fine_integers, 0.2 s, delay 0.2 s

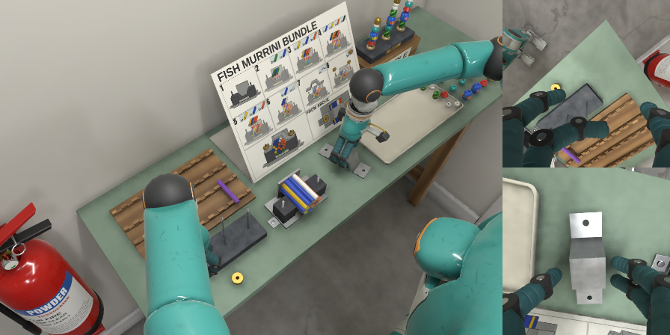R 464 -180 40, -1 -1 -100, -13 99 0, 55, tips 0 -37 146, 12 36 147, -12 36 147. L 474 323 172, -1 0 -100, 77 64 -1, 63, tips 0 72 145, 12 -31 146, -12 15 123. Base. Camera 176 468 933, 40 -41 -82, -72 -70 0
46352,-18044,4021,2069,-31293,77,5538,0,-3682,14569,1152,3566,14677,-1152,3566,14677,47368,32341,17218,-13343,-28386,121,6254,0,7164,14526,1151,-3102,14624,-1152,1502,12271,0,0,0

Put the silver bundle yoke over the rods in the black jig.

46351,-18006,4061,2068,-31305,65,4515,0,-3182,14569,1151,3066,14677,-1151,3066,14677,47378,32366,17195,-13338,-28388,126,6254,0,7205,14523,1152,-3082,14618,-1151,1504,12260,-7,26,-2
